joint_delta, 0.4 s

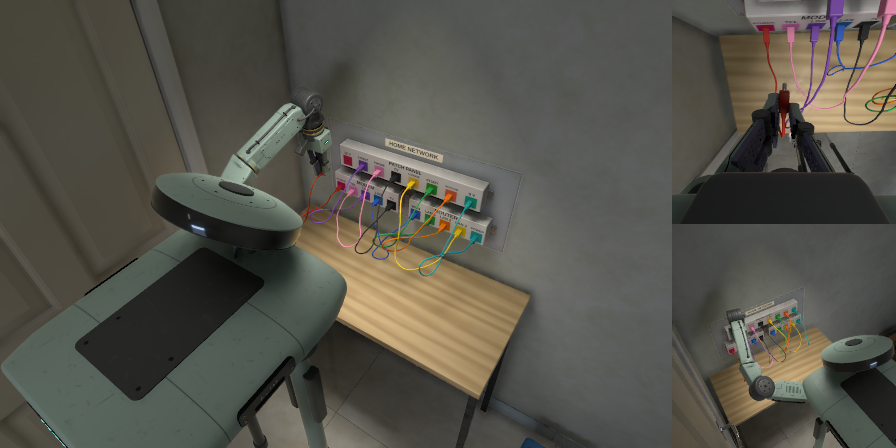R joints -76 114 67 80 -110 -107 -11, 691 262 348, 15 -1 -99, -4 -100 0, 12. Torso joints 589. Base. Camera -209 -505 1123, 59 48 -65, 59 -81 -6

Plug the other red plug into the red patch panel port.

R608496565383546525515488 B500500500
